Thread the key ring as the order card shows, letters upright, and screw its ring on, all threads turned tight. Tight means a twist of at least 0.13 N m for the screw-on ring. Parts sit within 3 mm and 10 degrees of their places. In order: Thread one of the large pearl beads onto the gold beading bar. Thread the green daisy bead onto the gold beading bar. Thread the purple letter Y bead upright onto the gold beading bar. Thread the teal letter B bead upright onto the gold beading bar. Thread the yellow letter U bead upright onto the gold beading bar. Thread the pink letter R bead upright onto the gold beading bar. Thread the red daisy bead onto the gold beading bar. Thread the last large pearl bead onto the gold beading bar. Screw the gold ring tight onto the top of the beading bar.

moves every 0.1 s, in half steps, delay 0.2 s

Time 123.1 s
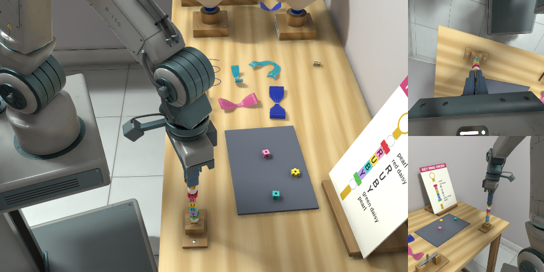C544 R491661385501600500473501596003e430561435

R502502499502564499500
R500502500502540499500
R500502500500532500500
R501502502500530500500
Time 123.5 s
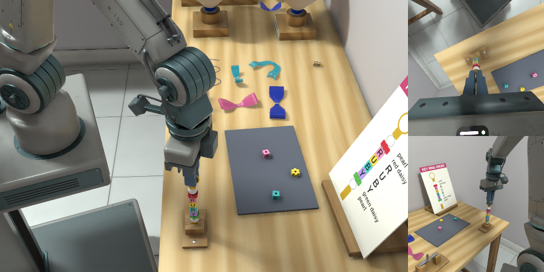C544 R491661385501600500532500595003e432561436

R500502500500530500500
R500502500502532499500
R500502500502526499500e517504517
R500502500500514500500
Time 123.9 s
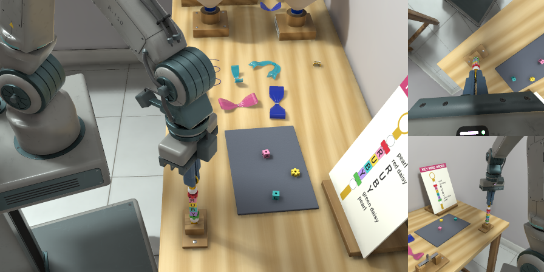C544 R491661385501600499553500585003e432561437

hold
R500500500
hold
hold
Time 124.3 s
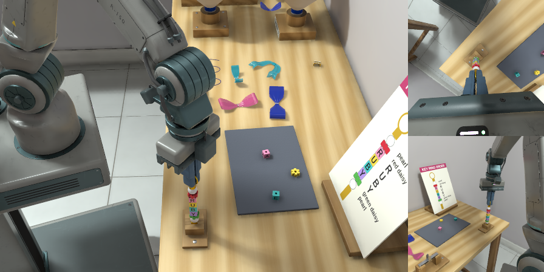C544 R491661385501600500561500579003e434562439

R501500502500500500534
hold
hold
hold
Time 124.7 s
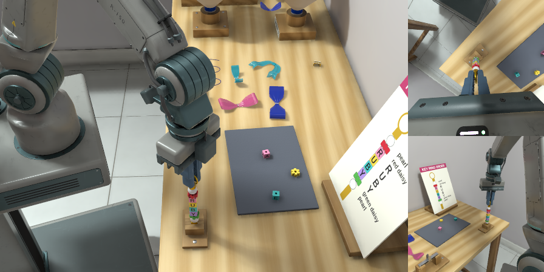C544 R491661386501600499561500579023e434562439

R499500498500482500500
R500500500500438500500
R500500500500402500500
R499500498500390500500
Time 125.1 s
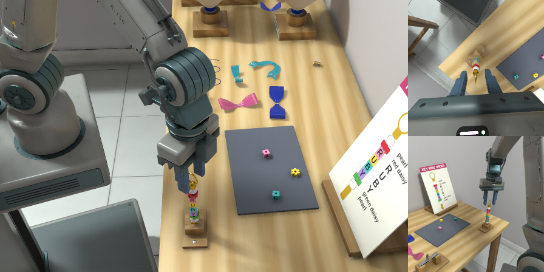C544 R491662386501600500552500585037e434562439

R499500498500388500500
R500500500500386500500
R498500501500386500500
R498500501500386500500
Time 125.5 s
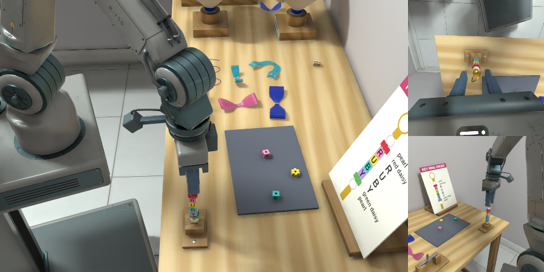C544 R491661385501600500474501597037e433562437

R500500500500386500500
R500500500500386500500
R500500500500386500500
R499500498500386500500
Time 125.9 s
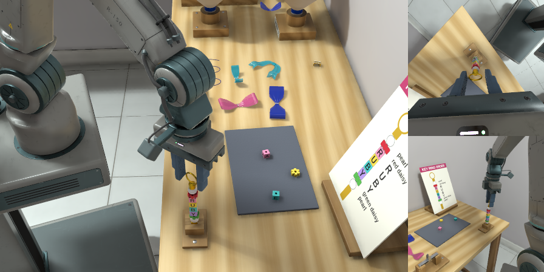C544 R491662385501600500411501545037e431561436

R499500498500386500500
R500500500500386500500
R500500500500386500500
R502498499500386500500
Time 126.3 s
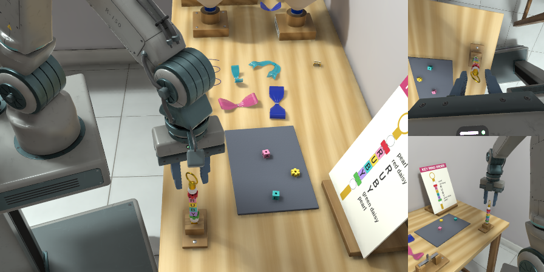C544 R490662385501600500407500464037e430561434

R502498499500386500500
R500500500500386500500
R500500500500386500500
R500500500500386500500
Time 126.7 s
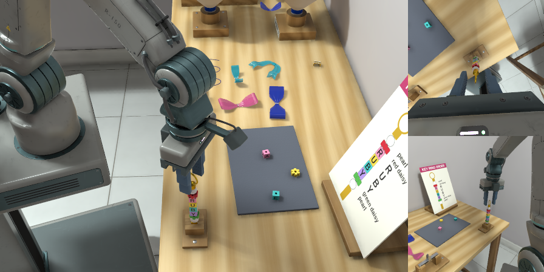C544 R491661385500600500465500406037e429561433

R500500500500386500500
R500500500500388500500
R500500500499388498500
R501500502499386498500
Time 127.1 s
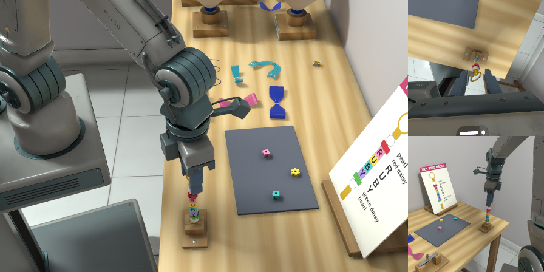C544 R491661385500600500546500411037e428561431

R501500502500386500500
R500500500500386500500
R500500500500386500500
R500500500499386498500
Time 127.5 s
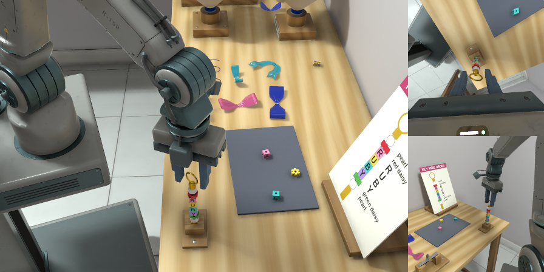C544 R491661385501600500597499474037e427561430

R501500502499398498500
R500500500500428500500
R500498500500454500500
R500500500500464500500
